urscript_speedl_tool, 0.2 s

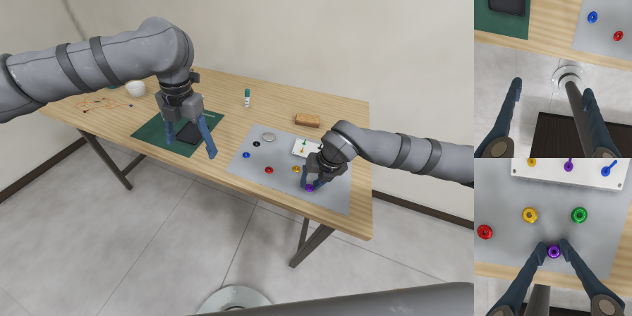R 254 542 362, 2 98 19, 99 0 -13, 28. L -129 373 376, 0 100 0, 92 0 -39, 124. Camera 562, 0 75 66, 100 0 0

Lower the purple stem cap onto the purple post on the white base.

speedl(in_tool([0.002, 0.001, -0.001, 0.00, 0.00, 0.00]), a=5) # right
rq_move(204) # right
speedl(in_tool([0.000, 0.000, 0.000, 0.00, 0.00, 0.00]), a=5) # left
rq_move(0) # left
